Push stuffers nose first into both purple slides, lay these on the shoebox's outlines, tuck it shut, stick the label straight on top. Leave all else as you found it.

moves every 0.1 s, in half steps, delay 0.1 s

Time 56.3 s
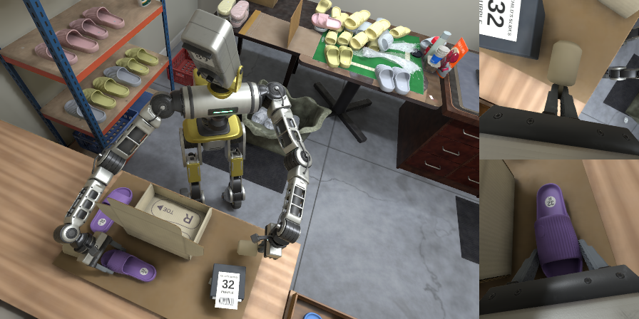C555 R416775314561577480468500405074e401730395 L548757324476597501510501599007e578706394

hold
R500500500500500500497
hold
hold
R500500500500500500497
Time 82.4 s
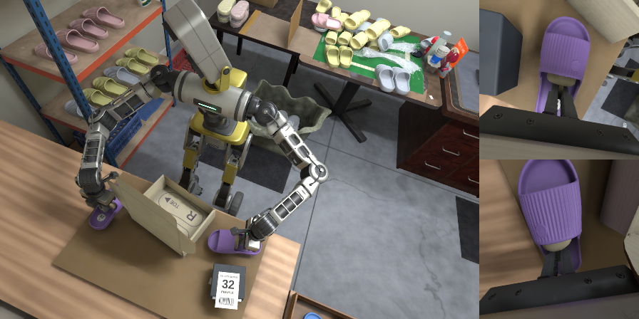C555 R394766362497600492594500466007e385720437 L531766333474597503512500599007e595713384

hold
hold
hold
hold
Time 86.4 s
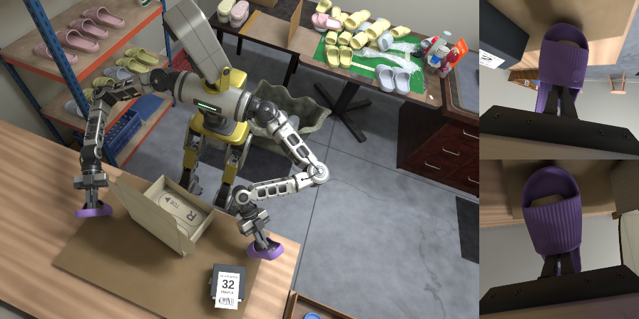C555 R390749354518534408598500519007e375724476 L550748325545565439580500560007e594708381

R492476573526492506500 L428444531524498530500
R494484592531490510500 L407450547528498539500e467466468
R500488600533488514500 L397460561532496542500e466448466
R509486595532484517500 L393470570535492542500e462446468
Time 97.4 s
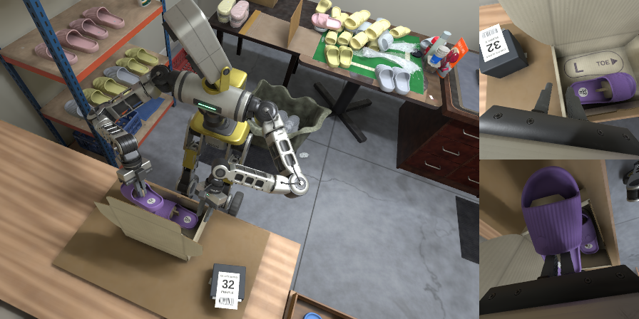C555 R436741365514592464559521578007e383719440 L491744348475583450428519567028e575716372

R579518415521468522500 L501470497492544482500
R575522420519472517500 L501474497494538485500
R562520434516478512500 L500480500496530489500
R544516451510486506500 L500486500496520493500
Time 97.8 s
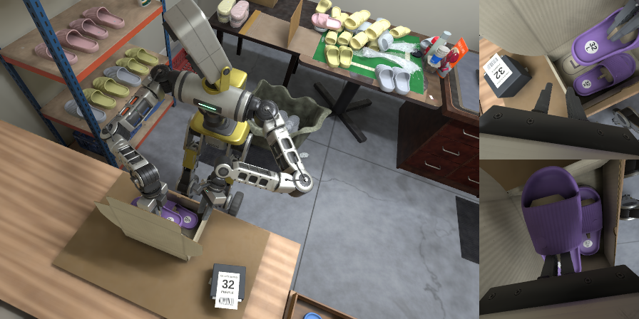C555 R453745348505598482537515592007e405712414 L492738347471584454455530584028e577710371

R525512470505492502500 L500492500497510495500
L498496501499504498500
hold
R500500500 L500500500
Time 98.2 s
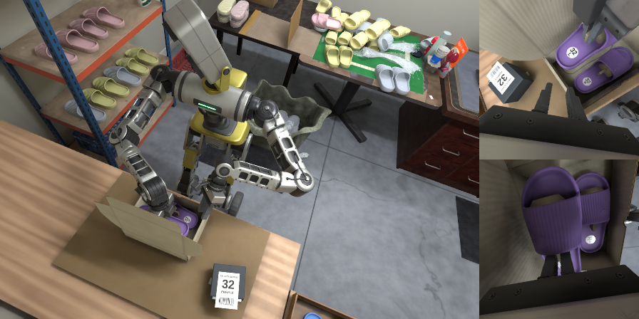C555 R457747342504599486532512594007e415709408 L491736348470584455462533587028e578708371

hold
hold
hold
R499514498
R498530496
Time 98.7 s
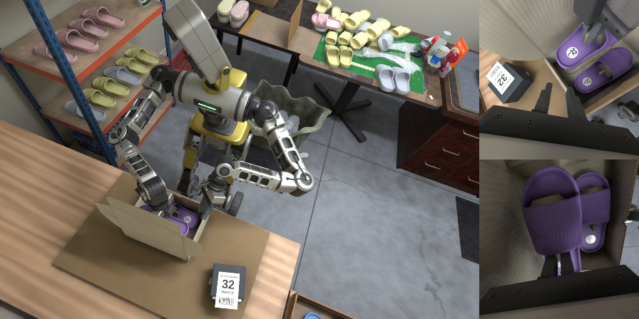C555 R457747342504599486532512594007e415709408 L491736348470584455462533587028e578708371

R496550493
R497562490
R497568490
R498562492
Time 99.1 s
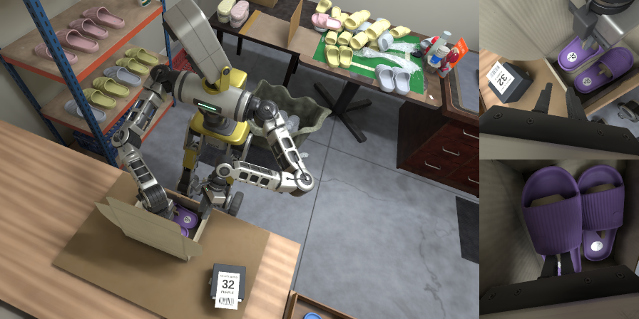C555 R456759341504599486532512594007e416714409 L491736347470584455462533587028e578708371

R497548495
R499534498
R500522500
R500514500
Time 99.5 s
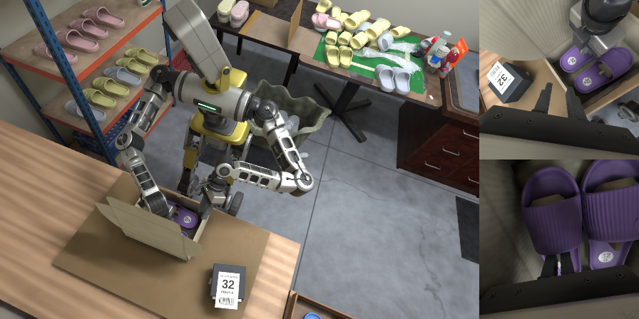C555 R456769340504599486532512594007e418718410 L491736347470584455462533587028e578708371

hold
hold
hold
R500500500502500499513
hold
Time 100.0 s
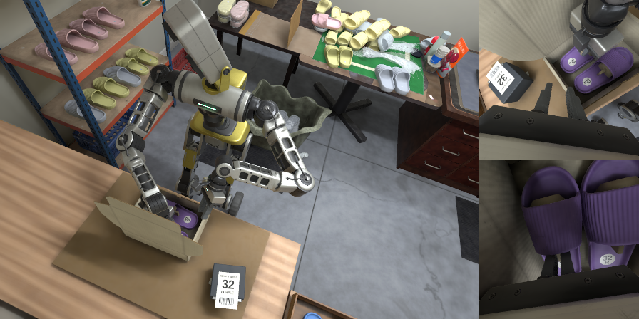C555 R456770340504599486532512594007e418719410 L491736347470584455462533587028e578708371

R500500500500500500500
hold
R500494500
R504480498
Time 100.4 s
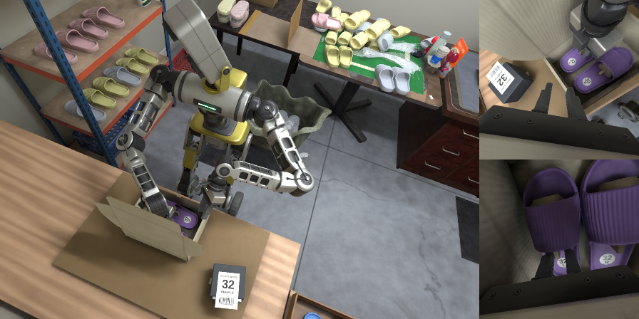C555 R456770340505599487532511594020e418719410 L491736348470584455462533587028e578708371

R507458501e493474492
R514434508e489466492 L501498497
R501424518494500501508e471476505 L505490488503506496500
R477432533485500501500 L509476475504516491500
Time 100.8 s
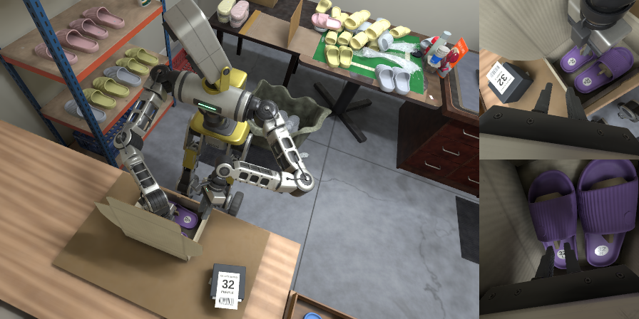C555 R458761340505599486532511594020e417714408 L491736347470584455462533587028e578708371

R447452545475500505500 L513458461508524489500
R421476555466500505500 L517442447511532487500
R403492560459500504500 L519434439515538485500
R398498563456500504500 L515434439518538483500
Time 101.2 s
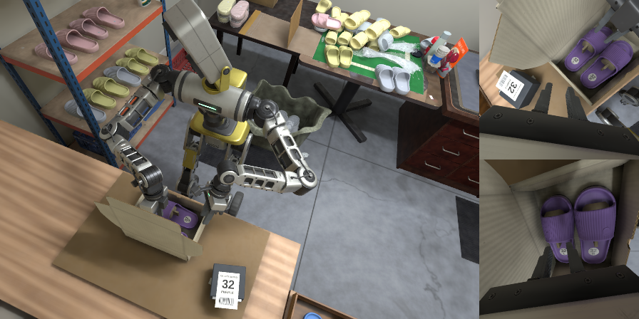C555 R448750349502595468532529590028e399715419 L494728339470589465480530593028e578702370

R398498563455498502500 L507436442519538485500
R398498563455498502500 L498442439518536488500
R400500562458498503500 L488456441518534490500
R405500559460498502500 L476474445517534493500
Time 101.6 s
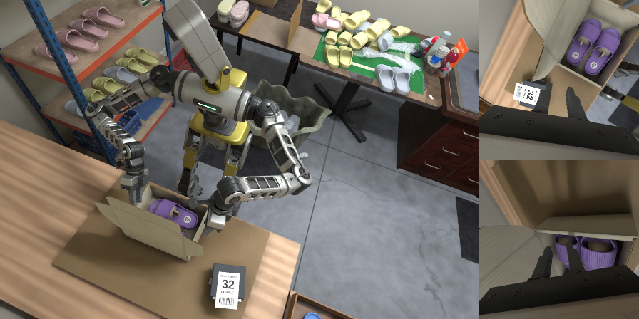C555 R425750363501579438531558575028e378719450 L496714326473595487510517598028e568693365

R422502550466498500500 L473490455513528495500
R444502535477496499500 L476502470507520496500
R469500519486498499500 L486506483502512499500
R488500507 L493506492
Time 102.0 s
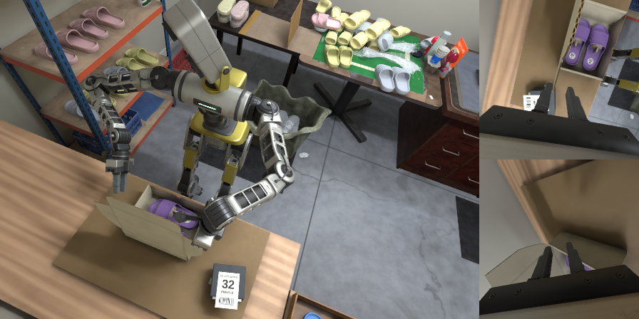C555 R408750374502561421529575559028e371710479 L491710317475597503531505595028e551686362

L498502496500500500500
hold
hold
R500500500498498501500
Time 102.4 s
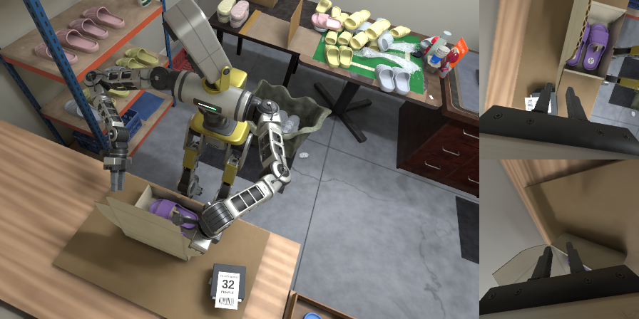C555 R407750374502559419529577557028e370709481 L490711316475597504533505594028e549685362

R502490495494496506500
R505474484487490509500
R512454473476480515500
R519436469467472523500
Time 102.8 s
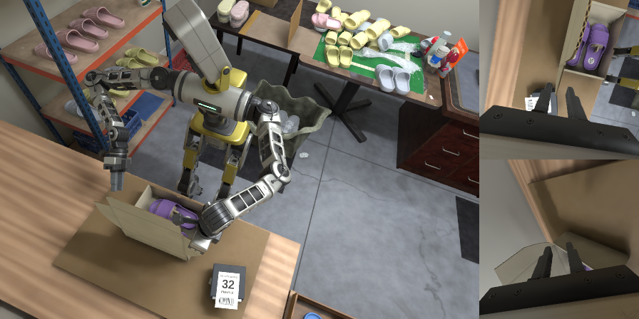C555 R407747373503555416524581554028e370709481 L490711316475597503533505594028e549685362

R528420468457464530500
R540408473451458539500
R552402483445452546500
R565402498441448555500
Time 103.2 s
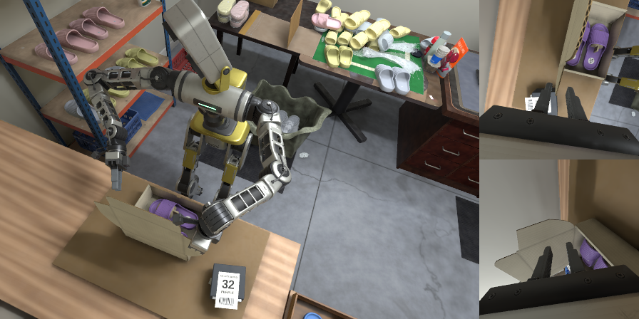C555 R413731366517530406493595529028e370708481 L490711316475597503533505594028e549685362

R575414516440444561500
R580430534441442567500
R579452548443442570500
R575478557447442570500e498496501
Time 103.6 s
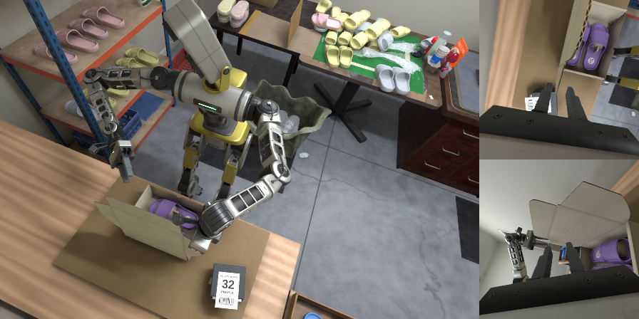C555 R429712369549503413449582475028e370707482 L490711316475597503533505594028e549685362

R564502563452446570500
R551522563458450569500e500496500
R536534560465452565500
R519544551473458558500e500502500
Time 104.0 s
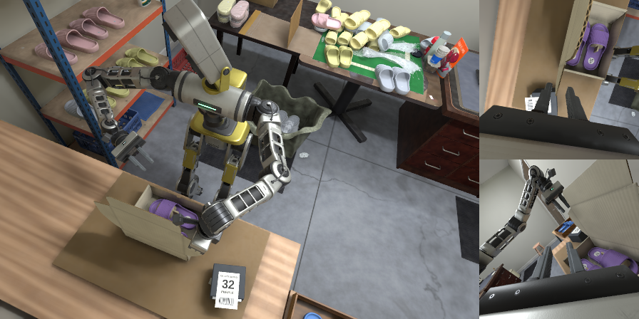C555 R443711382577510437438532429028e370705482 L490711316475597503533505594028e549686362

R505544543478464551500
R499538535484472541500
R495528523489480529500
R497520515494488517500
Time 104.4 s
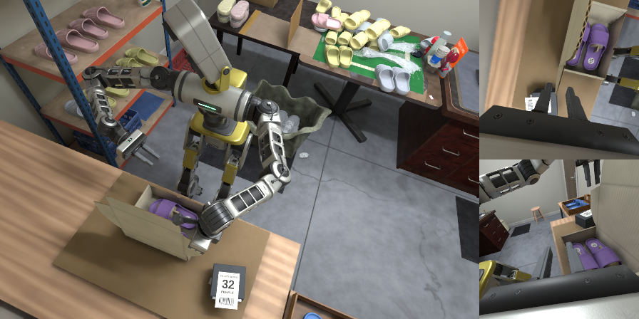C555 R445720392584532456455496411028e370705482 L490711316475597503533505594028e549685362

R498510505498494508500
hold
hold
R493494488502502504500
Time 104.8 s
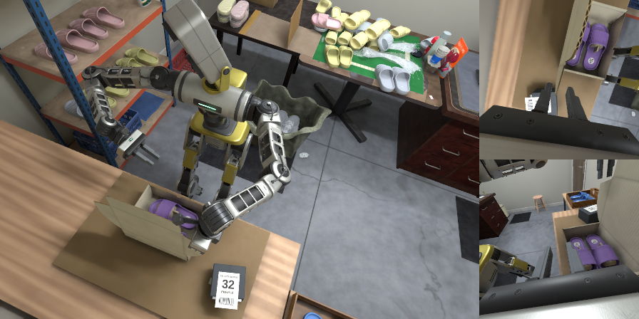C555 R444723394583538460461489409028e369705482 L490711316475597503533505594028e549685362

R482486471504502511500
R469480451509502520500
R457474435511502528500
R446470422515504535500
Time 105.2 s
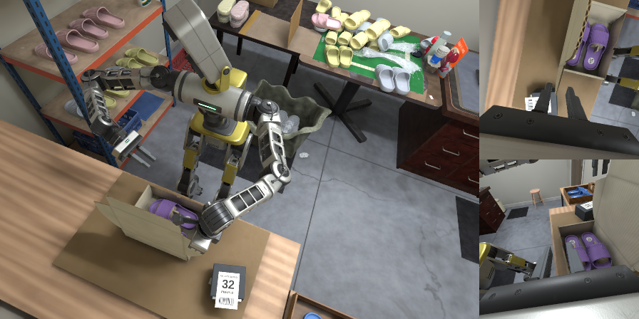C555 R441720388579546460461489409028e369706476 L490711316475597503533505594028e549685362

R436468417516504541500
R430468415517504543500
R430468418520504544500
R430470418521504543500
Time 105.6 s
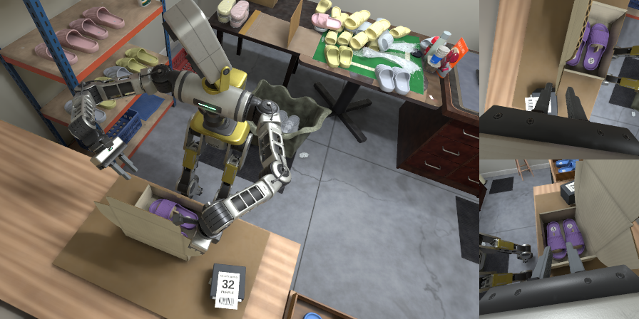C555 R427714370562571466462489408028e372702453 L490711316475597503533505594028e549685362

R432476419521506543500
R442490424522506540500
R453502432520504537500
R470510450515504528500
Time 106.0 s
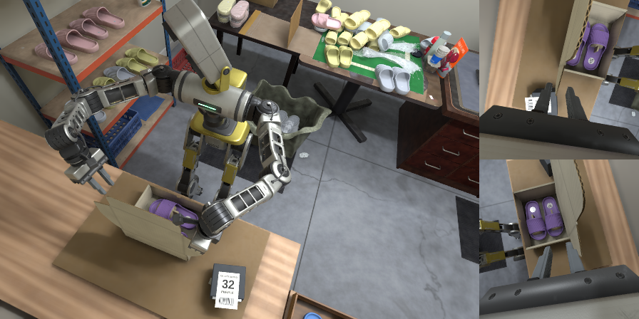C555 R413708353535591478461492408028e383689430 L490711316475597503533505594028e549685362

R483514468511504519500
R491512484
R497506495501500502500
hold
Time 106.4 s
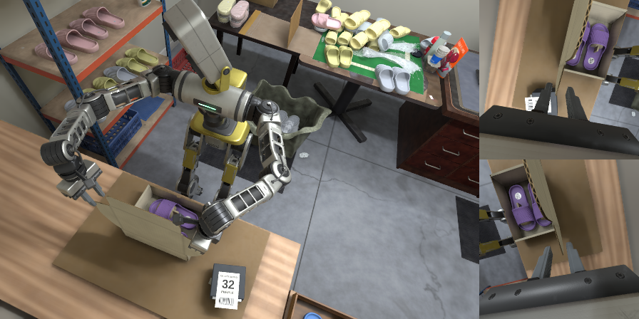C555 R409710346521597485460495408028e391683421 L490711316475597503533505594028e549685362

hold
R502500499
hold
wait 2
R503514496500498500500 L497512499
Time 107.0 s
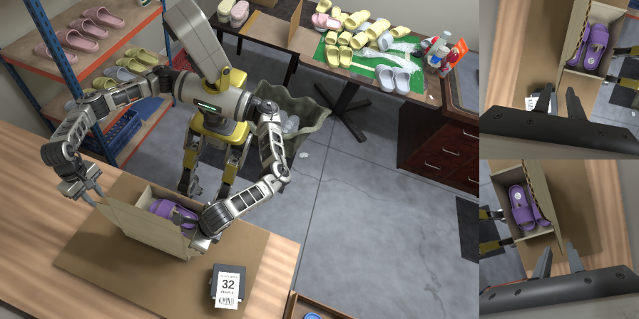C555 R409711345521597485460495408028e392683421 L490711316475597503533505594028e549685362

R506528494500496500500 L493528499
R508542493501496502500 L489542501
R510548492 L488548502
R509542495500498500500 L489542501
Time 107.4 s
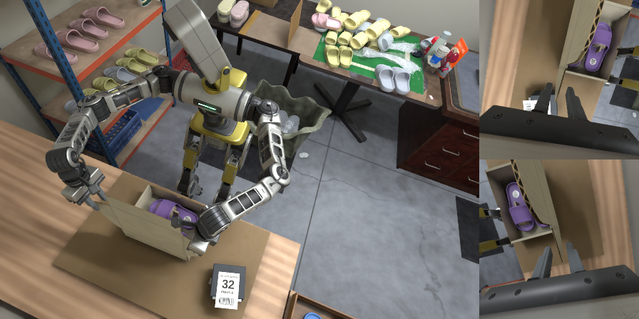C555 R410717344521597486462495407028e392686420 L488717316476597503533505594028e549688362

R507530496 L493530499
R504516498 L496514500
L498504501
hold
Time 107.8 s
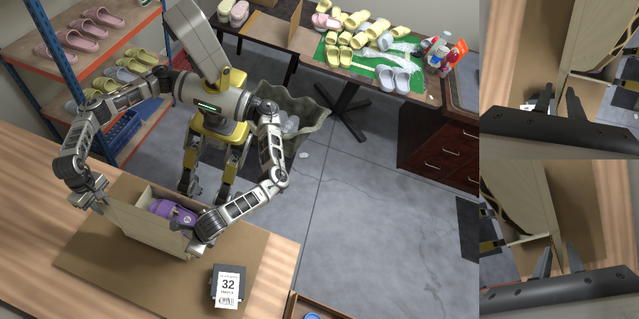C555 R411723343521597486463495407028e392689420 L487723316475597503533505594028e549692362

R498500501500500500472 L502500499500500500472
hold
hold
hold
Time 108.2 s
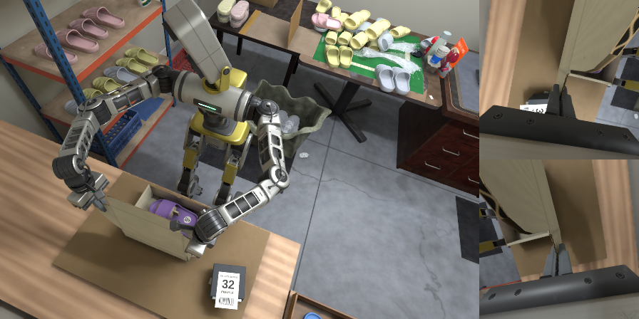C555 R411723344521597487463495407002e391689420 L487723316475597504533505594002e549692362

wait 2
R500498500500508500500 L501500502500492500500
R502500504499518498500 L501500506500482500500
R505500509499528498500 L501500511500470500500
R508500510499538498500 L501500513499458503500
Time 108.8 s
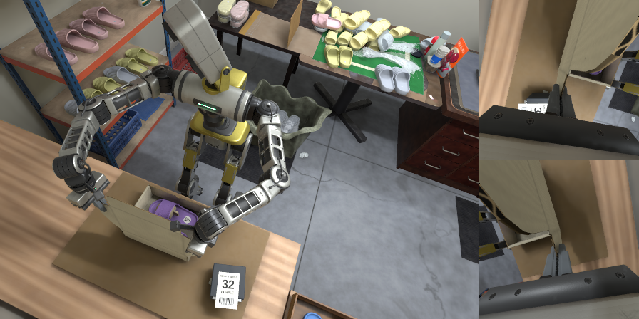C555 R411723344520597485457495410002e391690421 L487723316475597502527505596002e551692362

R510500510499548498500 L501502515499450503500
R511500512498552496500 L501500518499448503500
R512500514498554496500 L498500517499446503500
R514500513498556496500 L496502518499444503500
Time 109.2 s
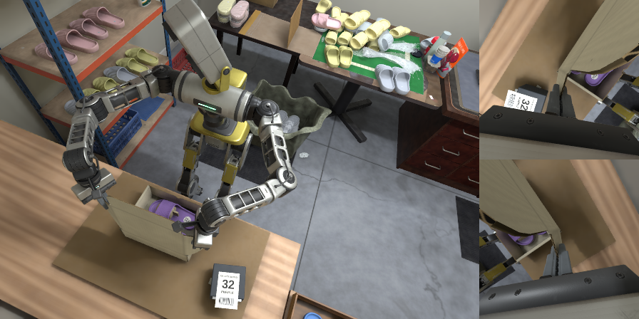C555 R413723346516596478430495428002e386691425 L487723320474596493493506600002e557695363

R516502512496556497500 L496502518500444504500
R517502511496554497500 L494502519500446504500
R517502511494554497500 L494502519498446505500
R517502511494554497500 L493502520497446506500
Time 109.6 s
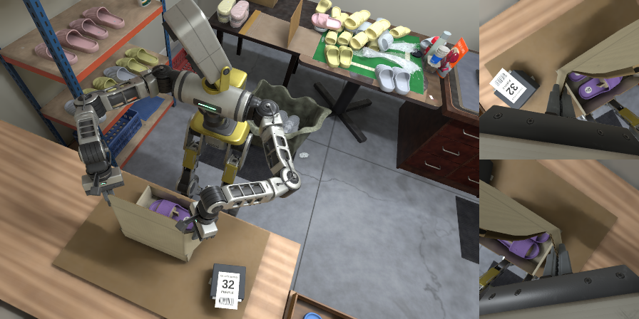C555 R416723349507595470408495462002e384692428 L487723324476595482454505588002e561696363

R519504510492554498500 L493504520497446506500
R519504510489554497500 L491506521496446509500
R521508513486552496500 L493508524492448511500
R520508516482550496500 L495508528489450513500
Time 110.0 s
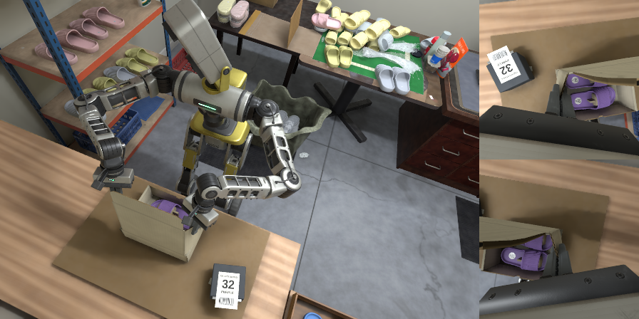C555 R420724351495593463400496502002e383693429 L485724328480593469422504563002e561698364

R521514522476544497500 L499514532484456516500
R523520529469536501500 L503520535477464520500
R519528535463522507500 L508528539469476519500
R515532540461510512500 L512532539463488516500
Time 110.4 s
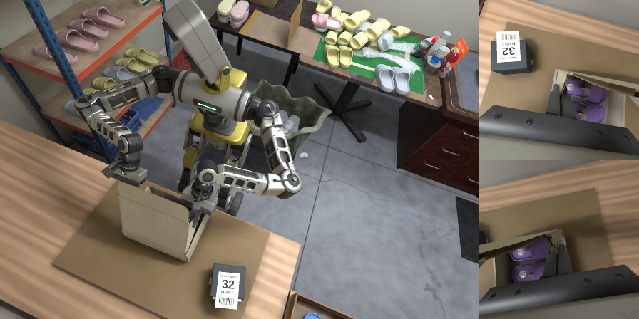C555 R425727356482585450406500534002e382696431 L485727335482585450406500535002e564702365

R512536539463500516500 L516536537461500512500
R509536536466496517500e485530531 L517536534464506509500
R506528527474494514500e492522523 L514528525471506505500
R502518517483496511500 L509518516481504503500
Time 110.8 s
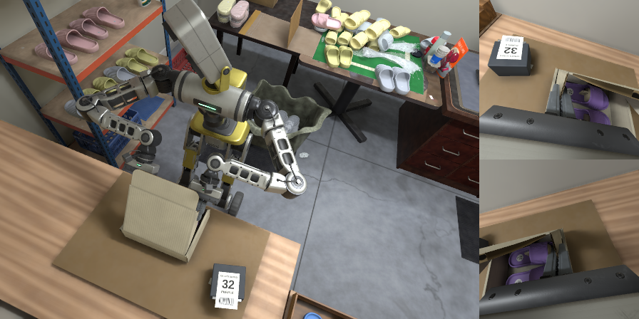C555 R428734364474564428406501535002e379703438 L487735343474564428406499533002e572710369

R501510506 L504508507491502500500
R499504503498500501500 L501502502
hold
hold
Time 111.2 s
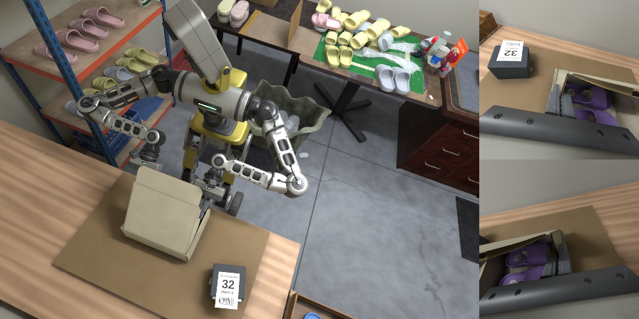C555 R429737367473557423405499533002e378705440 L489737345472557423407501536002e574712370

R499500498 L502500499500500500520
hold
hold
hold
L498502501503498501500
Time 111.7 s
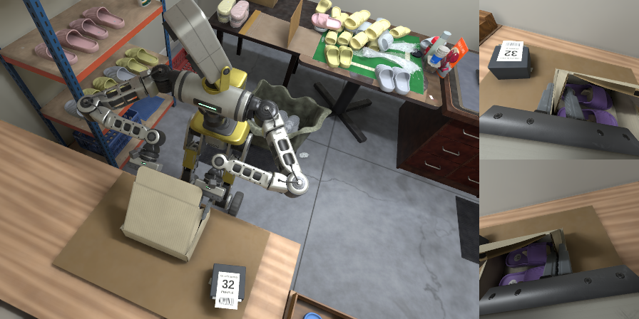C555 R429737367473558423405499533002e378705440 L489737345472557423407502536022e574712370

L503510510508498498500
L508520518513500495500
L516532533518500492500
L522540540525500491500
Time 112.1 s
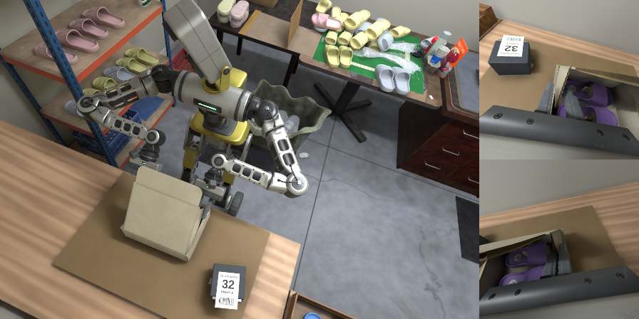C555 R429737367473558423405499533002e378705440 L490739347473562426406501535022e574712371

L534538534523500492500
L546530521519500497500
L551524506516500505500
L550516495519498514540e578472542
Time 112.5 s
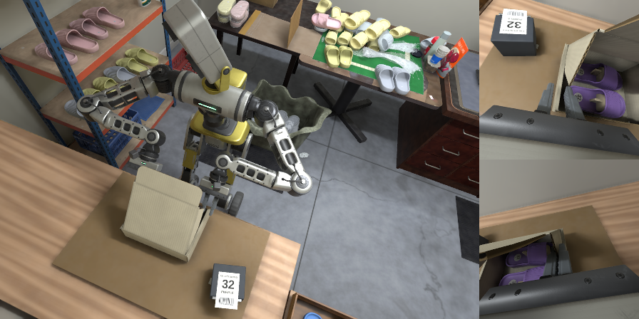C555 R428737367473558423406499533002e378705440 L497747354476574437406500535022e580713374

L540510494527496524540
L526508497533494532540
L517506498537492534538
L511502496540492535500
